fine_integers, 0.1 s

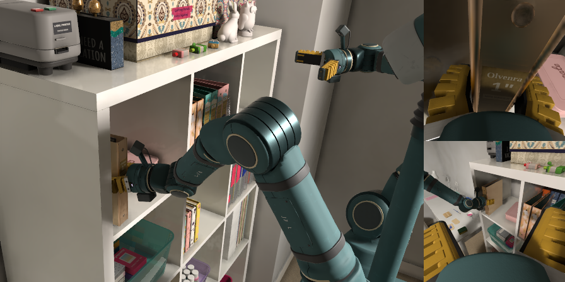R 323 -303 386, 69 72 -10, 72 -68 10, 87. L 648 111 123, 96 10 -26, 10 -99 0, 53. Camera 59 786 643, 40 -82 -42, -88 -47 8
32349,-30281,38592,-18327,-8971,-17322,8701,64802,11116,12274,-24410,-1306,-18754,5330

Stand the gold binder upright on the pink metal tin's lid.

32318,-30275,38596,-18321,-8975,-17322,8699,65003,11104,12274,-24445,-1279,-18712,1341
